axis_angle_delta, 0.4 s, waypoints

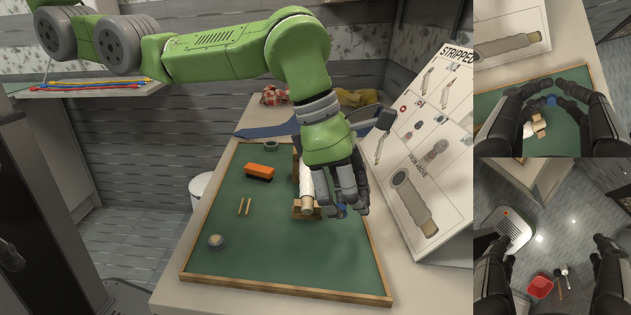R 404 -213 137, 11 6 -99, 76 -65 4, 126, tips 18 -74 147, 18 74 147, -18 74 147, -18 -74 147. L 700 130 86, 39 -3 -92, -8 -100 0, 2, tips 18 12 144, 18 -6 143, -18 -15 146, -18 14 146. Base. Camera 686 -239 360, -38 80 -47, 92 39 -7

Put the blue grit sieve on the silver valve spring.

right position: 0.0 0.0 0.0
left position: -5.8 11.2 6.4; rotation: 0.01 0.03 1.00 11.8; gripper: 0.2; index: 0.0 0.1 0.0; middle: 0.0 0.9 -0.3; ring: 0.0 -0.8 -0.3
base: 0.0 0.0 0.0
